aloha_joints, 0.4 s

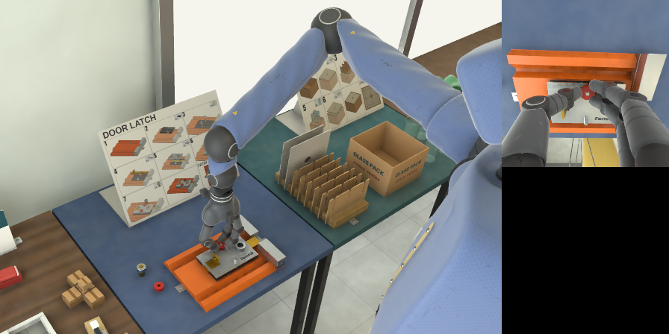R joints 98 28 -119 111 -65 -3 -79, 673 -106 53, 0 -2 -100, -36 -93 2, 11, tips 0 -17 176, 15 16 177, -15 18 178. Torso joints 799. Base. Camera 73 862 1283, 37 -68 -64, -85 -52 7
[1.702, 0.488, -2.076, 1.931, -1.136, -0.046, -1.374, 0.07, 0.000, -0.017, 0.176, 0.015, 0.016, 0.177, -0.015, 0.018, 0.178, 0.799, 0.000, 0.000, 0.000]

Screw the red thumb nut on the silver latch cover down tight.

[1.682, 0.497, -2.046, 1.926, -1.162, -0.053, -1.145, 0.00, 0.000, 0.012, 0.160, 0.015, -0.007, 0.167, -0.015, -0.009, 0.166, 0.799, 0.000, 0.000, 0.000]
